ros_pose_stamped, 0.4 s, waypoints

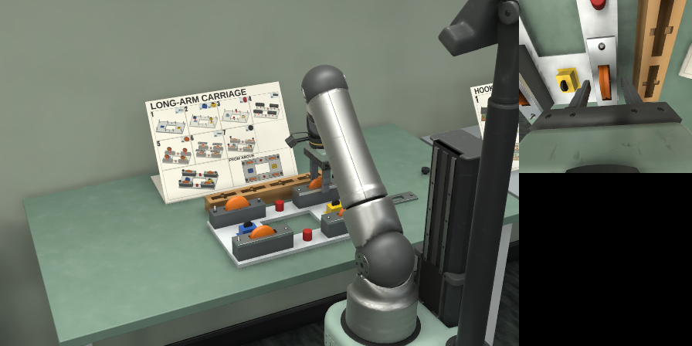R -112 -555 68, 0 0 -100, 0 -100 0, 56. Base. Camera 704 950 959, -35 -82 -45, -92 40 -3
pose: {position: {x: -0.1121, y: -0.5548, z: 0.0676}, orientation: {x: 1.000, y: 0.000, z: -0.001, w: 0.002}}
gripper: {position: 0.0563}
base: {forward: 0.0000, left: 0.0000, turn_left: 0.000}

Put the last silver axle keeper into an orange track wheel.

pose: {position: {x: -0.1327, y: -0.5463, z: 0.0994}, orientation: {x: 1.000, y: 0.000, z: 0.000, w: 0.002}}
base: {forward: 0.0001, left: 0.0000, turn_left: 0.000}
